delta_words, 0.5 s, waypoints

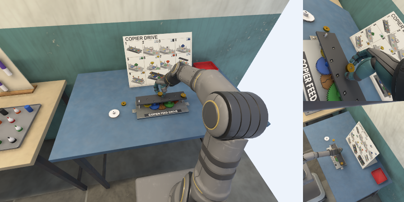R 47 498 528, 0 100 -1, -59 1 81, 32, tips 12 17 104, 20 61 105, 5 62 105. Base. Head -9 47. Camera 574, 0 73 69, 100 0 0

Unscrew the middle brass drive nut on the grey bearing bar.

R left 1 up 1 cw 54 close 1t500499500i500500500m500500500 B500500500
